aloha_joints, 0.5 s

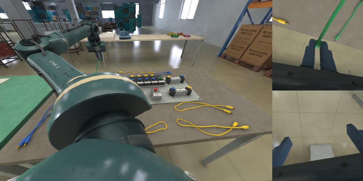R joints 120 93 -76 110 -82 112 -162, 335 -471 267, 34 0 -94, 0 100 0, 110. L joints 71 128 -68 75 89 -82 29, 70 797 181, 5 35 -94, -98 18 1, 11. Torso joints 262. Base. Head 68 39. Camera 62 79 421, 29 72 -63, 93 -38 0
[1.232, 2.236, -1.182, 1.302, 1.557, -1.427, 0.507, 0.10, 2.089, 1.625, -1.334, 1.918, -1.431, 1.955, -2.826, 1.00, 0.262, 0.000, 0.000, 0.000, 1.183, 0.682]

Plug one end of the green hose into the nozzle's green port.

[1.159, 2.217, -1.065, 1.497, 1.780, -1.742, 0.863, 0.00, 2.089, 1.625, -1.334, 1.917, -1.430, 1.955, -2.826, 1.00, 0.262, 0.000, 0.000, 0.000, 1.180, 0.682]
